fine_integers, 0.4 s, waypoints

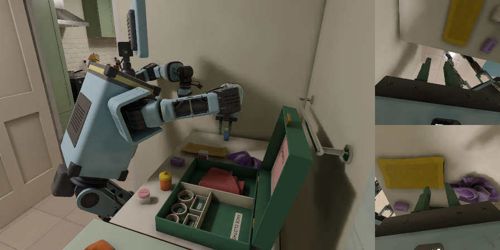R 533 -243 932, -7 1 -100, 75 -66 -6, 35. L 445 -1 1024, 0 0 -100, -82 -58 0, 31. Base. Camera -237 -1012 1389, 53 77 -36, 82 -57 0
53320,-24257,93182,-28304,-12731,906,3477,44469,-57,102400,27874,-14429,79,3115,0,0,0

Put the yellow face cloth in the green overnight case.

52766,-24604,93213,-29836,-9367,-21,3477,44478,-37,102400,27875,-14431,82,3115,-1,-5,-2
